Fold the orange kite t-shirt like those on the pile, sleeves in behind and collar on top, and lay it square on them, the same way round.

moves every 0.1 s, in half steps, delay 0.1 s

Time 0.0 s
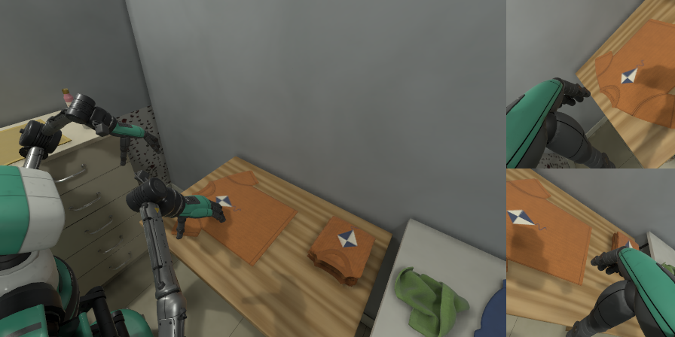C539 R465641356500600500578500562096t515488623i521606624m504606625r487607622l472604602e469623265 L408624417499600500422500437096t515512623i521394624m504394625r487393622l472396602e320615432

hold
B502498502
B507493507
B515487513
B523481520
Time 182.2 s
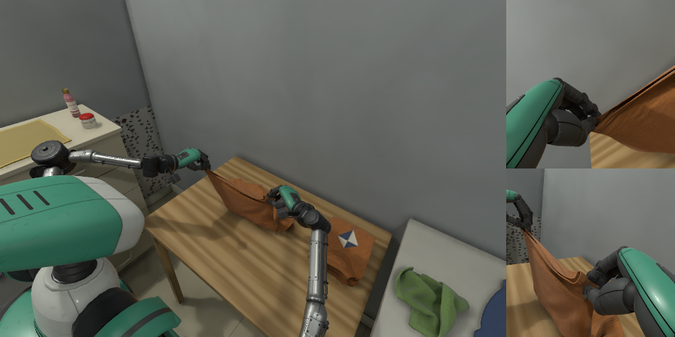C539 R520656392451577540502454589000t518550620i521560626m504553624r487551622l472553609e521647273 L457653436540584537439555443000t514448620i524444626m504446625r488451622l472449609e337625415

hold
hold
hold
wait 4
B497500500
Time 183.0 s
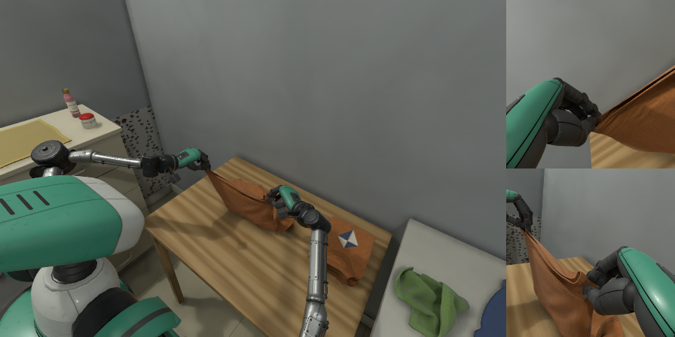C539 R520656392451577540502454589000t518550620i521560626m504553624r487551622l472553609e521647273 L457653436540584537439555443000t514448620i524444626m504446625r488451622l472449609e337625415

B488499500
B478498499
B475498499
B483499499
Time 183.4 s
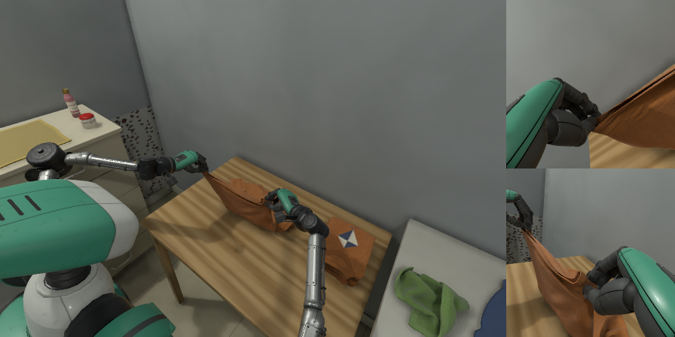C539 R516656385451577541502454589000t518550620i521560626m504554624r487551622l472553609e517647267 L453652430540584537439555443000t514448620i524444626m504446625r488451622l472449609e333625408

hold
hold
hold
hold
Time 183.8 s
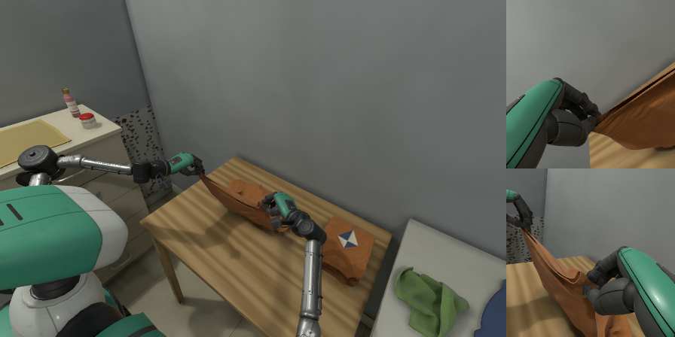C539 R516657385451577540502455589000t518550620i521560626m504554624r487551622l472553609e516647265 L453653429540584537438554443000t514448620i524444626m504446625r488451622l472449609e332625407

hold
hold
hold
hold
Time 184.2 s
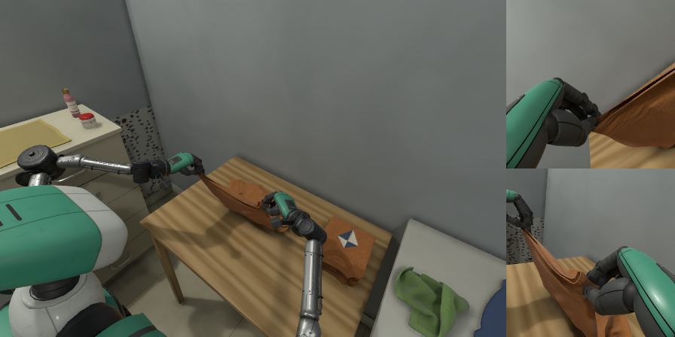C539 R515656384451577541502454589000t518550620i521560626m504554624r487551622l472553609e516647266 L452652429540584537439555443000t514448620i524444626m504446625r488451622l472449609e332625407

hold
hold
hold
R488518489501494494500 L489520487498504503500
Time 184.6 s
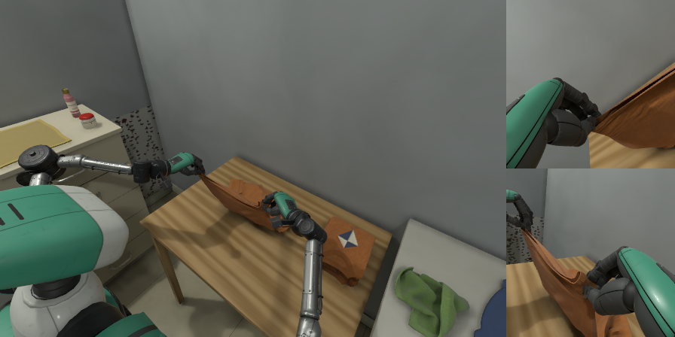C539 R515656384451577541502454589000t518550620i521560626m504554624r487551622l472553609e516647266 L453653429540584537439555443000t514448620i524444626m504446625r488451622l472449609e332625407

R478538478503488490500 L477542476497510505500
R472546473504486489500 L471552470494512506500
R472542473504486489500 L471550470494510506500
R473542474504486489500 L473548471496510507500
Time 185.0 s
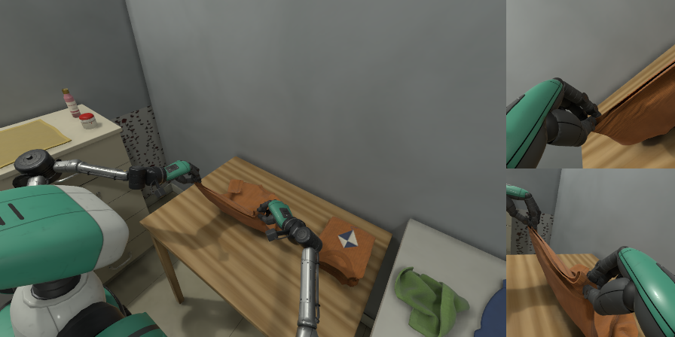C539 R511664380453580539492453588000t518550620i521560626m504554624r487551622l472553609e516650262 L448661424539586532433551446000t514448620i524444626m504446625r488451622l472449609e328629406

R475542475504486489500 L476546473496512507500
R475540475504484489500 L476544473494512506500
R474536477504484489500 L476542473494512506500
R476536477502486488500 L478538474496512507500
